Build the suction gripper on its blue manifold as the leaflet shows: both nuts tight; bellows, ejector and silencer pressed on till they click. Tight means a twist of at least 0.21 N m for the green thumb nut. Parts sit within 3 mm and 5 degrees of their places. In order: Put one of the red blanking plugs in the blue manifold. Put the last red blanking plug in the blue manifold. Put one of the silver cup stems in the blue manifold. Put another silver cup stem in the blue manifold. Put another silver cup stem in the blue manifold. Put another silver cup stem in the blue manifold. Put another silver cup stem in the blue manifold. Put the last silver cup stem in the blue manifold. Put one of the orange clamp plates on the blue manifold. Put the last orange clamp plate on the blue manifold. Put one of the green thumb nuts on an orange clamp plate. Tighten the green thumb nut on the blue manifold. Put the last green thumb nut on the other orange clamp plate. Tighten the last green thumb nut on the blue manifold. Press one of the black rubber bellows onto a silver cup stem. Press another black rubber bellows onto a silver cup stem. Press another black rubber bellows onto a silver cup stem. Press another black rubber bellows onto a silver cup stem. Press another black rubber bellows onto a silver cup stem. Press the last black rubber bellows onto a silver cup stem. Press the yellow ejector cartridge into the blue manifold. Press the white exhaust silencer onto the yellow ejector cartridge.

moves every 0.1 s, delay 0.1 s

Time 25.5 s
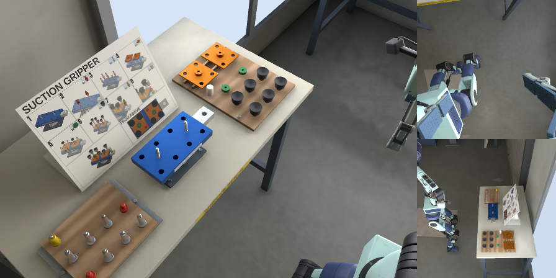C555 R601663376505600496551500586138e609572293

hold
B503498500
B511493500
B521486500
B531480500
B539475500
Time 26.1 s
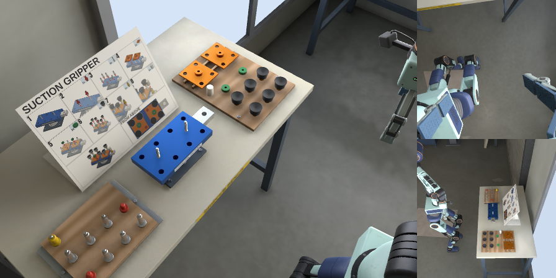C555 R598663383505600497551500586138e606573298

B546471500
B550467500
B552466500
B552466500
B550468500
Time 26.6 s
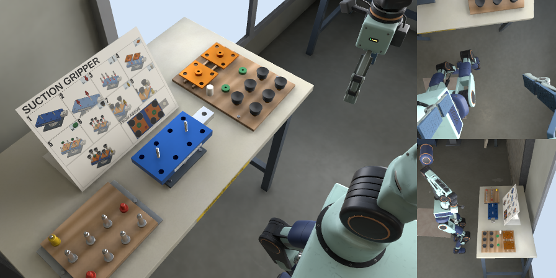C555 R582663414505600496551500586138e590572331

B546470499
B538475499
B530481500
B520487500
B511493500
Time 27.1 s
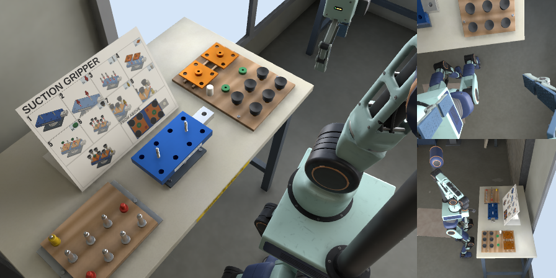C555 R572663435505600496551501586138e579572352

hold
hold
hold
hold
hold
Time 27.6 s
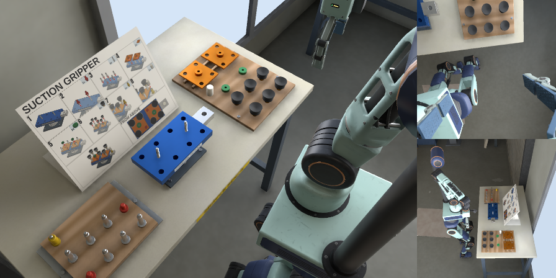C555 R572663435505600496551500586138e579572352

hold
R490501499500499500460
R478503497500498500460
R464505494500493500460
R454507493500489501460
R450508491500488501460
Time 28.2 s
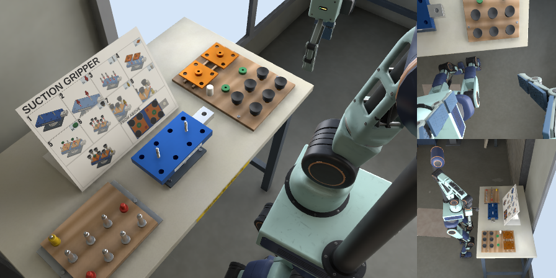C555 R560664433506600497544500590110e578572353

R450509490499487501460
R451510488499487502460
R450512487500487502460
R451512485500487502468
R451513484500486502500
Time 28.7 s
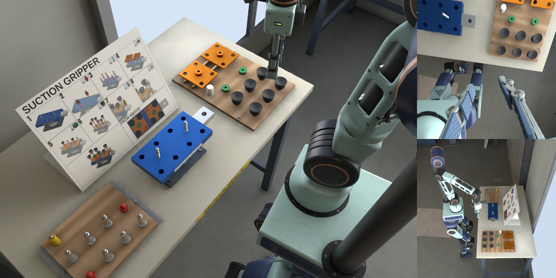C555 R533670427505600497522501598038e571571357

R452514483500486502500
R453514482500487502500
R454515481499487502500
R454516480499487502500
R454517479500487502500
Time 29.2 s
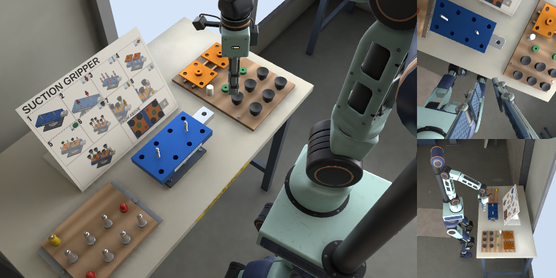C555 R507678416504600497496503600028e557571360

R456517477500487502500
R457518476500486502500
R458519476500487501500
R458520475500487501500
R459520474500487502500
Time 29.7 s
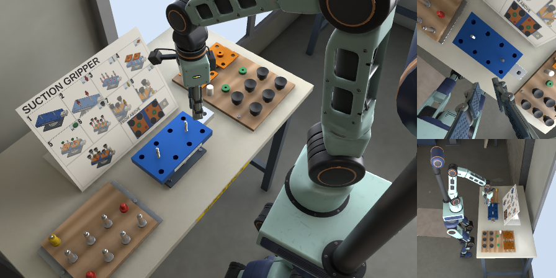C555 R483689403504600498471503596028e540573360

R461521473500487502500
R462521472500487502500
R462523471500486502500e469511491
R463523470500487502500
R465524469500487502500
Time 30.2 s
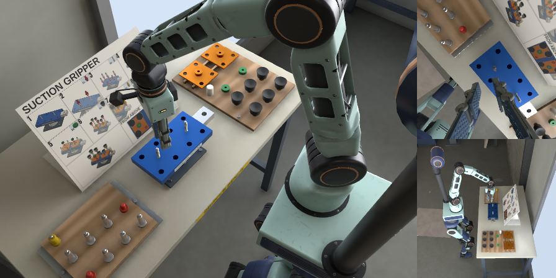C555 R464699389502600499450502587028e526577357

R466525470500487501500
R467526470500487501500
R469528469500487502500
R471530470500487502500
R475531473500488501500
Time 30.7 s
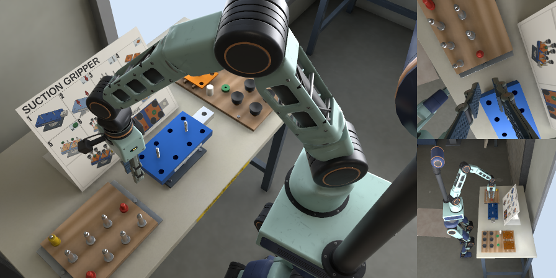C555 R445716370501600500429501570028e506588352

R482527481500492501500
R491520490
R497510497500499502500
hold
hold
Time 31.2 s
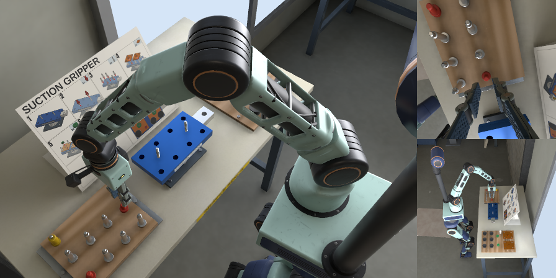C555 R438726363500600500422500563028e500594350

hold
R499507498
R498515497
R498522498
R499524499
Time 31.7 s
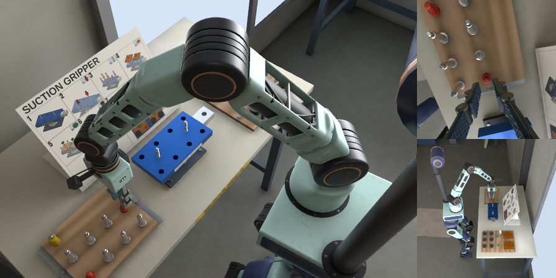C555 R437731362500600500422500563028e497597350

R500520500
R500513500500500500500
R500506500
hold
hold
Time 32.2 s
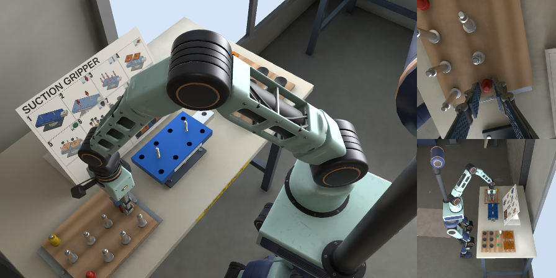C555 R437738362500600500422500563028e493600350

hold
hold
R500500500500500500472
hold
hold
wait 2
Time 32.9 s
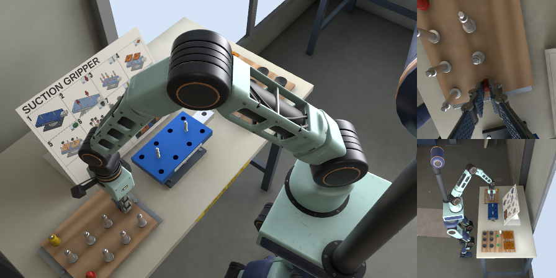C555 R437738362500600500422500563012e493600350

hold
R500496500
R500488500e505494495
R501477502
R503464505
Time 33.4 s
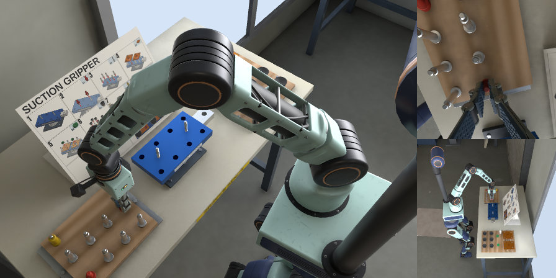C555 R437735362500600500422500563011e496597349

R507456512
R512455521
R516459530
R520466536
R522472540
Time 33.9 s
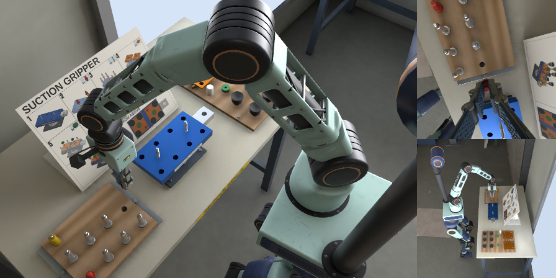C555 R443712373499600500422499563011e511585355

R524478543
R524483545
R525489547
R526496548e507498513
R526503547
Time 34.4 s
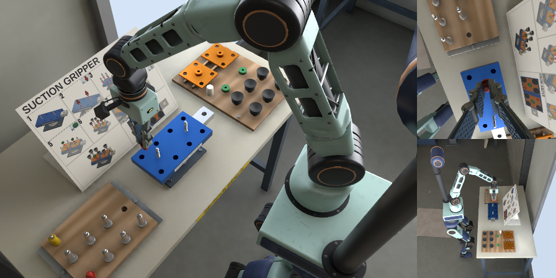C555 R456702397499600499422500563011e520580363

R524512545
R521524540
R515529528
R508526514
R503517505
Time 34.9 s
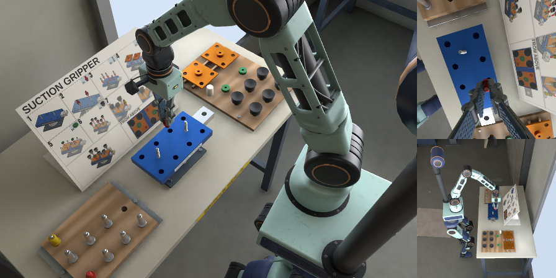C555 R467711417500600499422501563011e517584372

R501508501
hold
hold
hold
hold
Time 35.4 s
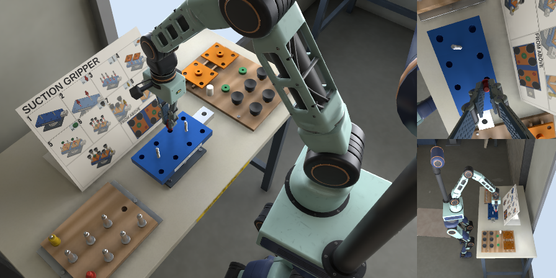C555 R468716418500600500422500563011e514585374

hold
R499502500
R499504500
R499505500
R499505500
R499505500
R500505501
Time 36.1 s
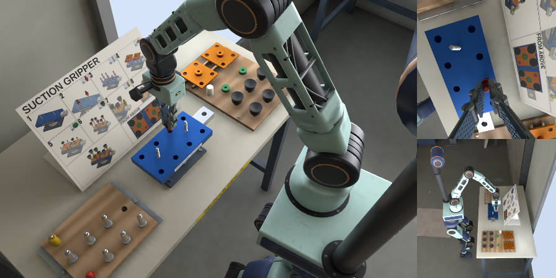C555 R467718418500600500422500563011e513586374

R500505500
R500505500
R500505500
R500505500
R500505500
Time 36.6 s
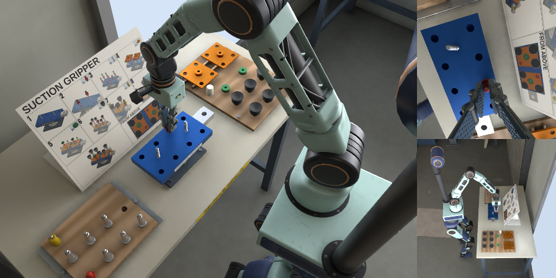C555 R467721418500600500422500563011e511588375

R500504500
R500503500
hold
R500501500
hold
R500501500500500500516
hold
